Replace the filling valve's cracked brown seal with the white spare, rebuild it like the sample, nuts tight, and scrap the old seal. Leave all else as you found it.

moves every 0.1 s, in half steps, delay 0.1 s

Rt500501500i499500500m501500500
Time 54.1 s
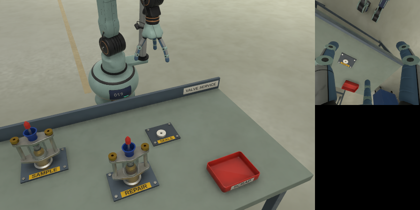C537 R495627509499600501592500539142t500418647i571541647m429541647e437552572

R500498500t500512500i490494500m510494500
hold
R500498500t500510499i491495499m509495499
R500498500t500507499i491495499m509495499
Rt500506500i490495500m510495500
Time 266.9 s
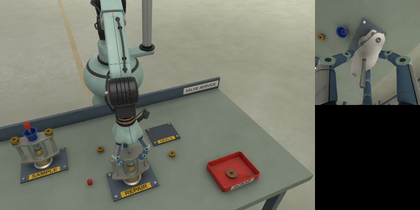C537 R477657384500600500538500408061t500456647i532518646m469517646e461554460

Ri492487496m504489498
R500502500
R500506500
R500508500
R500508500
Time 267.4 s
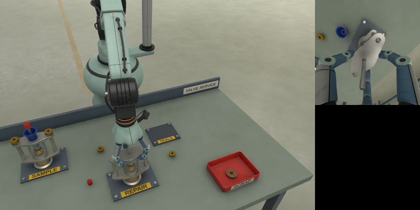C537 R477658384500600500538500408061t500456647i532518646m469517646e462554459

hold
R500496500
hold
hold
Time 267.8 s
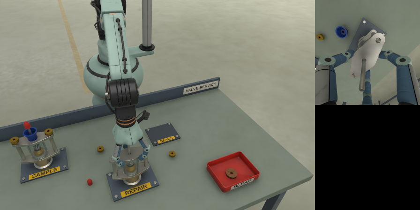C537 R477658384500600500538500408061t500456647i532518646m469517646e462554459

hold
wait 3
R499500502t500514497i493492498m505494498
Rt500505499i498497499m501497499
Rt500499500i501500500m499500500
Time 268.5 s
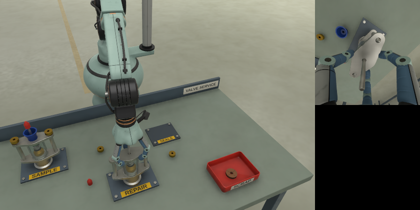C537 R477658384500600500538500408061t500456647i531518646m469517646e462554459

R500500500t500497500i503501500m497501500
Rt500495500i505502500m495502500
Rt500494500i509504500m490506500
Rt500497500m492505500
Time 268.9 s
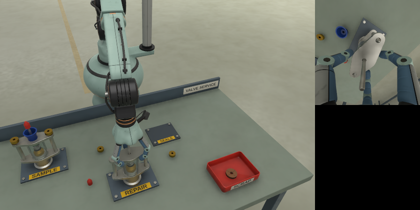C537 R477658384500600500538500408068t500453647i534520646m466519646e462554459

Rt500502500i505502500m495503500
Ri501501500m499501500
hold
hold
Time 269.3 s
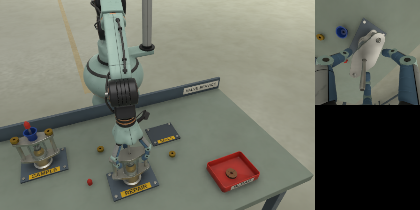C537 R477658384500600500538500408079t500452647i541523646m459523646e462554459

hold
R500468500
R500432500
R500404500
R494398507502496501500t500505499i496497500m504498500
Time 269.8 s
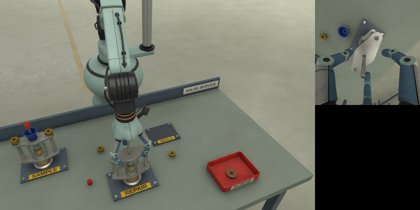C537 R477651384500600500538500408078t500452647i540524646m459523646e461551461

R474416526502480501500
R451446549500462500500t500505500i496497500m504498500
R436488568500454500500t500505500i496498500m504498500
R431524572502452501500t500505500i496498500m504498500
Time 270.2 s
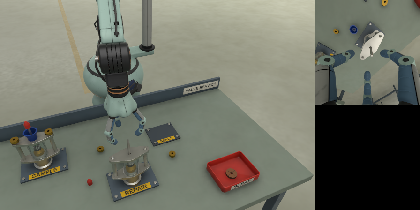C537 R472633389500600500552500414070t500457646i537521646m463522646e458540470

R434556567501452502500t500505500i496498500m504498500
R443572559501452502500t500505500i496498500m504498500
R447580556502452501500t500505500i496498500m504497500
R448582554502452501500t500505500i496497500m504497500
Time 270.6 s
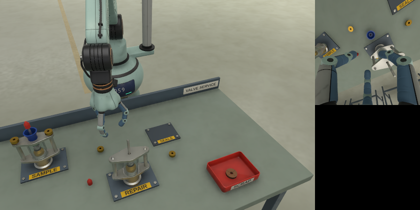C537 R458643404500600500579500438059t500463646i533519647m467519647e452533477

R448584552499454502500t500505500i496497500m504497500
R449584550499454502500t500504500i496498500m504498500
R453588550500452500500t500504500i496498500m504498500
R459590543500454500500t500500501i499500500m502499500
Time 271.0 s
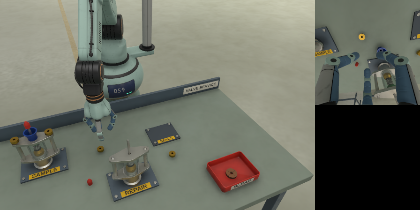C537 R447662416500600500595500470048t500470646i528516647m472516647e447534474

R474582528499462502500t500504499i495497499m505497499
R488566513499470502500t500501500i498499500m502499500
R497536503499484502500t500505498i494496498m506497498
R498512499500494500500t500499500i500500501m500500501
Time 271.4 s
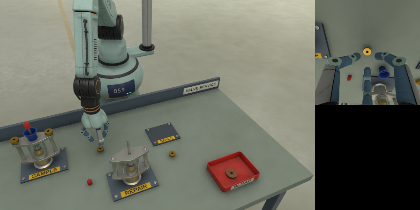C537 R441679423500600500600500498040t500473646i524514646m476514646e444541467

R500500500
Rt500498501i502501501m498501501
hold
hold
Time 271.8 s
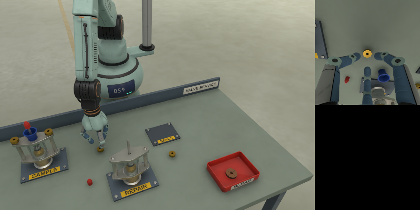C537 R441680423500600500600500501040t500472646i524514647m476514647e444542466

hold
R501518498
R501534498
R502540499
R502538499
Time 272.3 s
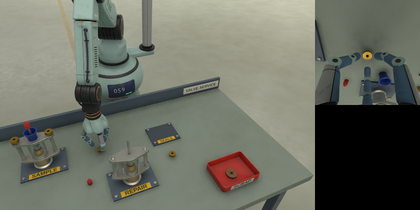C537 R441685423500600500600500501040t500472646i524514647m476514647e444545464

R500532500
R500524500
R500514500
hold
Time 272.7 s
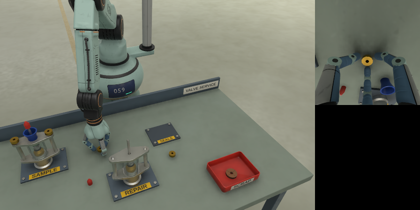C537 R441692422500600500600500501040t500472646i524514647m476514647e444550460

hold
Rt500506500i495497500m505497500
Rt500505500i496498500m504498500
Rt500504499i494497498m506497498
Rt500508497i489494495m511494495
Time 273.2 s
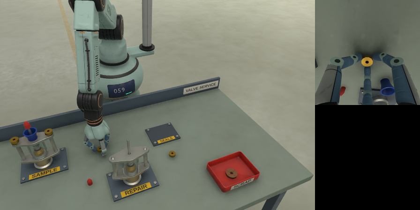C537 R441692422500600500600500501032t500477646i521512647m479512647e444550460

Rt500511496i486492494m514492494
Rt500508497i491495496m509495496
Ri492495497
Rm508495496
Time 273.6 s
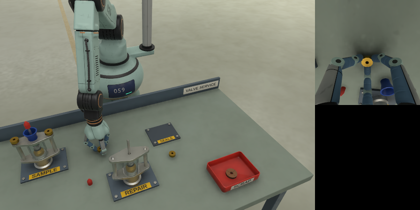C537 R441692422500600500600500501023t500479645i516510645m484510645e444550460

hold
Ri491494496m509495496
hold
R500496500t500508497i490494495m509494496
R500480500
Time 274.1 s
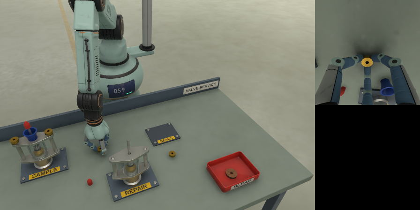C537 R441692422500600500600500501023t500479645i516509645m484510645e444550460

R501458498500498500500
R504430493500486500500
R508408486502472501500
R516402473502466501500
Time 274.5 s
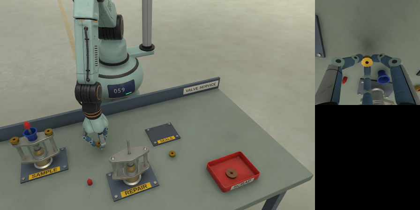C537 R442680421500600500600500508023t500479646i516510645m483509645e445544465

R524404459499464502500
R528408452500466500500
R528408450500466500500
R528408450500464500500
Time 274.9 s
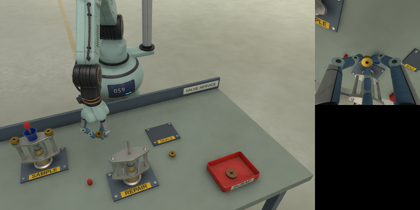C537 R447659412500600500594500534023t500479646i516510645m483509645e447535473

R530408450500464500500
R531414448500466500500
R532418442500466500500
R540436430500466500500
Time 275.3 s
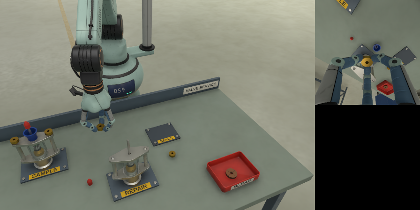C537 R453640401499600500582501558023t500479646i516510645m483509645e449533476

R544460421500466500500
R545498419500464500500
R538534429500468500500
R522562458500480500500
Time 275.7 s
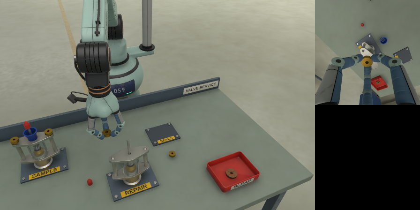C537 R462634384499600501564500577023t500479646i516510645m483509645e453541468

R508574486
R500566500
R498546501
R498524499
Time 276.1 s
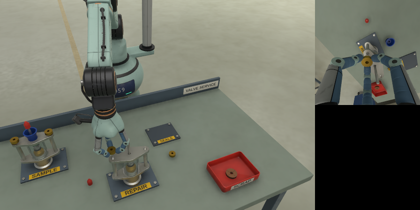C537 R464648381499600501559500581023t500479646i516510645m483509645e455551460

Ri491493495m510495495
hold
hold
R500502500
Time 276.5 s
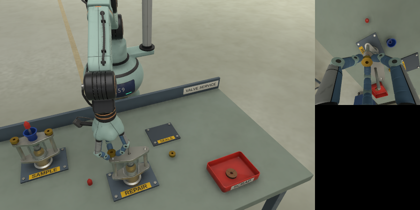C537 R464650381499600500559500581023t500479646i517509645m484509645e455552460

R499506502
R499508502
R500508500
R500510500
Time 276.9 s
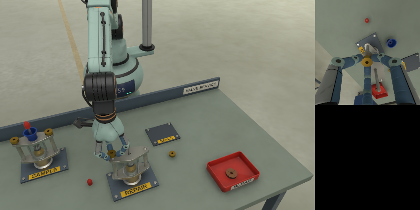C537 R464652381499600500559500581023t500479646i517509645m484509645e455552459

R500508500
R500508500
R500508500
R500506500
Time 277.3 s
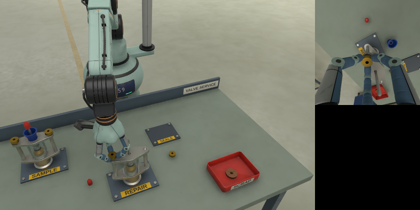C537 R464654381499600500559500581023t500480646i517509645m484510645e455553459

R500498500m509493496
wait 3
R498500499
hold
R498500499500524500500
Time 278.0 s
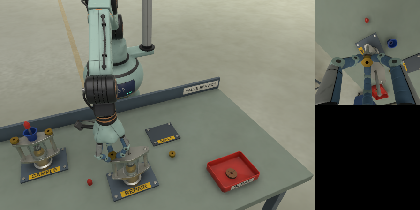C537 R464653381499600500559500581023t500480646i516509645m484510645e455553459

R499500498499568498500
R499502498504594493500i491495496m508493496
R497502497511596484500
R495502496516596478500
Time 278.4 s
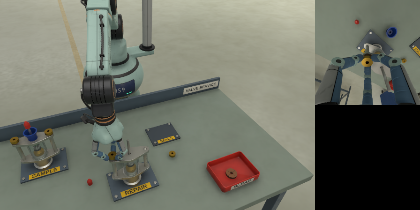C537 R464653381503600501591496542023t500480645i517509645m484510645e454553459

R493502496523592477500
R495502496523598483500t500506498i490494495m508492495
R497502497522606496500
R498502499524610504500t500504498i487494493
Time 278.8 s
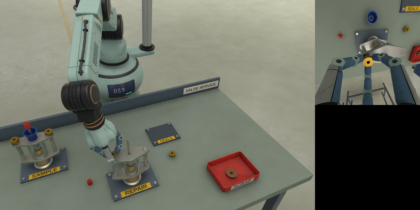C537 R463653380519598507594484470023t500481645i519510647m484510645e449557456

R498502499525612507500
R499502498523612508500
R498502499523612508500i486495493m506494497
R498500499523612508500
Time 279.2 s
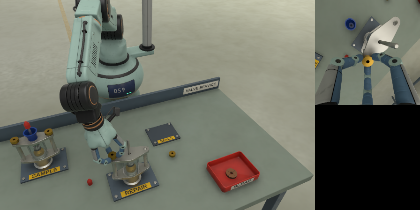C537 R463654380519598508540500409023t500480645i519509646m485509644e449558455

R498500499523612506500
R498502499523614506500i486497493m505496498
R498502501523612508500
R498500501525610509500
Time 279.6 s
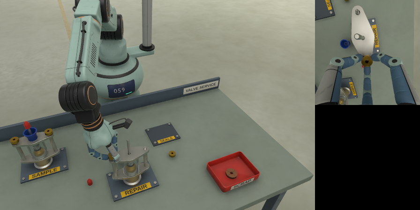C537 R463654380520598508458516411023t500478646i518508645m485508644e448558455

R500500500523610508500t500509497i488498495
R499500502523614508500
R499500502523614508500
R498502501525612507500
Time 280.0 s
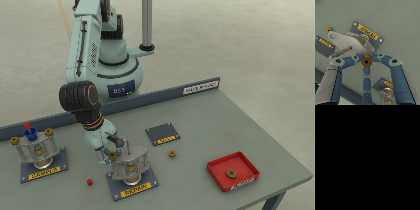C537 R463654381520598508406521475023t500478646i516508644m483508645e448558455

R499500502523610506500t500509496i491498497m508497497
R499500502523614508500
R500500500525612509500
R500500500525610509500i493497498m510496496
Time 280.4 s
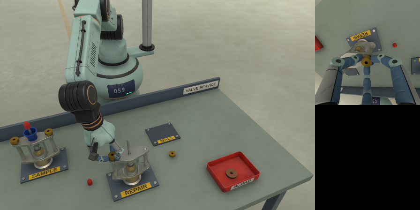C537 R463654381520598508419512557023t500479646i515509644m482509646e448558455

R500502500523612508500
R500500500517588507500i494496498m511494495
R500500500510542503500
hold
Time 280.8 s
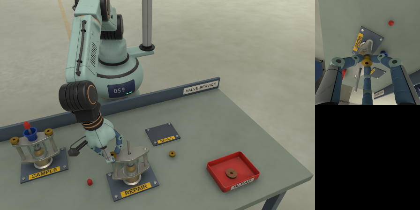C537 R463654381520598508474498597023t500480645i515510644m482510647e448557456

hold
R500502500502498494500t500505498i495497498m509495495
R498502499501490490500t500502499i498499499m503498498
R498502499491452487500t500499500i501500500m499501500
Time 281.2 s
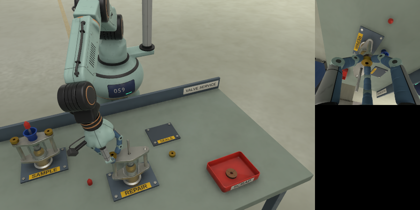C537 R463654381523597509474497597023t500480645i515510644m482510647e448558455

R498502499480410488500t500497500i503501500m498502500
R500502500474392489500t500495500i505502501m497503500
R500502500472388488500t500500499i501500500m500501500
R500500500472388488500t500499500i502501500m497502500
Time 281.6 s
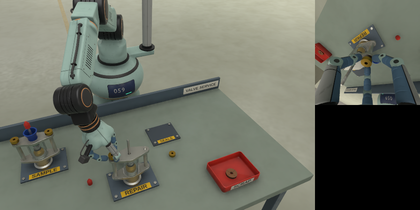C537 R463654381525596510422514560031t500476645i518512644m479512647e447559454

R500500500472388488500t500498501i503501501
R500500500472390490500
R498500499470390490500i503501502
R501500498470388488500t500499500i503501501
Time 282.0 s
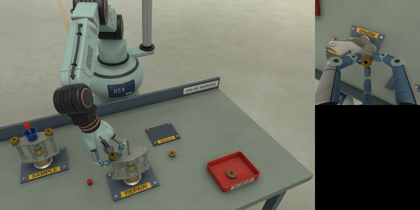C537 R463654381525596510406526478035t500474646i520512645m477513647e447560454

R501500498472390490500t500499500
R501500498472386490500
R500500500472388490500
R500500500474390491500i501501501
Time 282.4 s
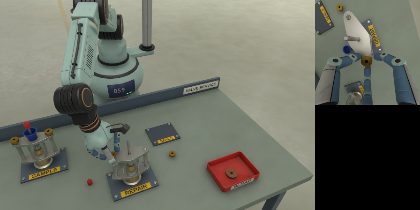C537 R463654380524596510457520412038t500473646i523513646m476514647e447560454

R502500501472388490500
R502500501472388488500
R502500501472388488500
R500500500472388490500
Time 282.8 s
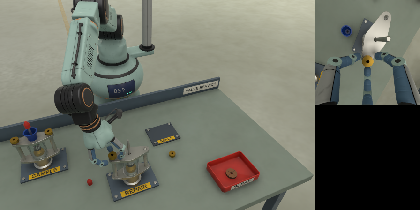C537 R463654380524596510539499408039t500473646i524514647m476514647e447559454

R500500500472390490500
R502500501472388490500
R502500501472388490500i499499499m501499499
R500500500472386490500t500503499i495496498m505497498
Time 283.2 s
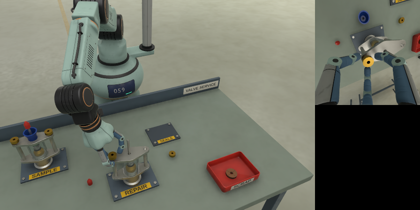C537 R463654380524597509593480468039t500473646i524514647m477514647e447559455

R500500500474388491500t500502500i498498500m502499500
R499500502472388490500t500502500i496498499m504498499
R499500502472388490500t500498501i501501501m499501501
R499500502471388492500t500500501
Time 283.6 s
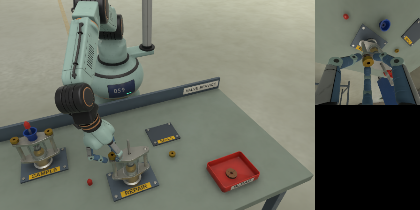C537 R463654380524597509582475552032t500475646i520512646m480512646e447559455

R502500501474394495500t500505501i497498501m503498501
R502498501484434500500t500510500
R500498500493480502500t500506500i495497500m504497500
R500500500499502504500t500501500i495497500
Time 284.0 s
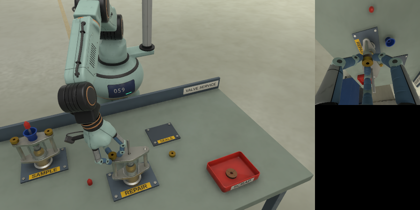C537 R463654381521597509536484592026t500480648i519511647m481511647e448558455

R500500500501514502500t500504498i496498498m504498498
R500500500510548503500t500509496i492495496m509495496
R500500500517584507500t500510496i491495495m510494495
R500500500523604508500
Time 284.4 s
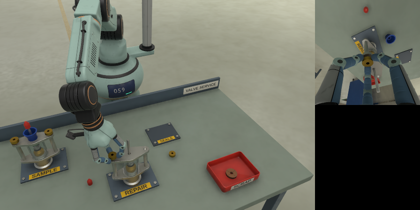C537 R463654381521598508559481579024t500481647i518509647m483511647e448558455

R500500500523610508500i489495495m509492495
R500500500525614509500t500510496i487495494m510491495
R500498500525614509500t500511495i486494492m510490494
R501500498525614509500
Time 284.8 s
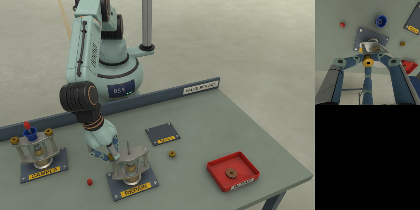C537 R463654380520598508598479507023t500481647i518509647m484511646e449558455

R501500498525614509500m509490495
R499500498523612508500i485495492m508491496
R499500498523614508500
R498500499525616509500
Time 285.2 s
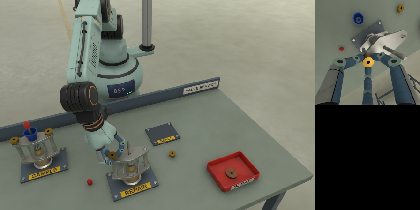C537 R463654380520598508569492428023t500481647i519509647m485510645e449558455

R499500498525614507500
R499500498523614506500i484495492m506491497
R498500499523614508500
R498498499525614509500i485497494m506493498
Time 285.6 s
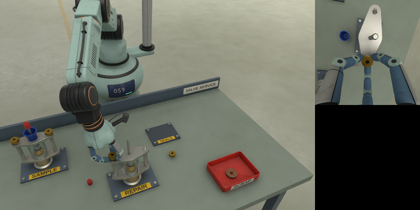C537 R463654380520598508491510401023t500479647i518508646m485509644e449558455

R498500499525614507500
R498500499525614507500
R498500501523614508500i488494494m509495497
R498500501525616509500
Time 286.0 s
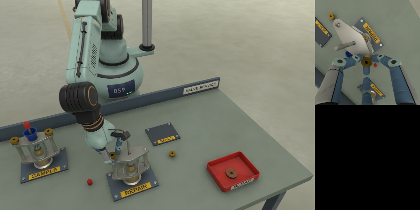C537 R463654380520598509419521445023t500479648i515510646m482507646e448559455

R498500501525612507500i490493495m510496496
R498500501523614508500
R499500502523614508500i492493496m511496496
R499500502525614509500
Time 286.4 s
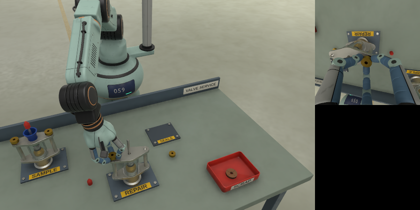C537 R463654381520598508406517529023t500479648i515509645m482507646e448558455

R499500502525612507500
R500500500523614508500
R500500500521606508500t500513494m512494494
R500500500515568504500
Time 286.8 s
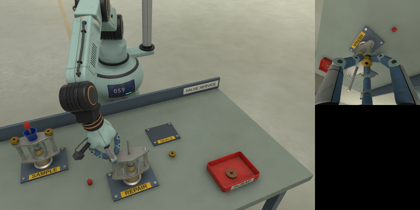C537 R463654381520598508459501591023t500480647i515509645m482509647e448558455

hold
Rt500509496i496494498m508495495
Rt500510496i495493498m509494495
Rt500507498i497495499m506496497
R498502499502500494500t500502499i498498499m502499499
